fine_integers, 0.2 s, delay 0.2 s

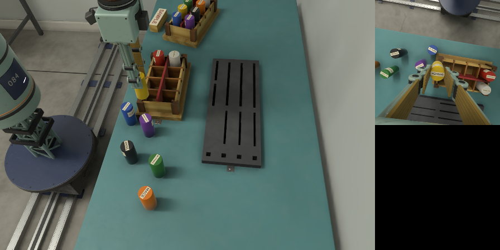R 703 -112 178, 0 -1 -100, -4 100 -1, 37. Camera 968 -684 775, -13 56 -82, 99 14 -5
70270,-11164,17797,661,-31376,211,3750

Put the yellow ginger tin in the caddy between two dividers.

71012,-2687,16615,348,-31439,-47,3207
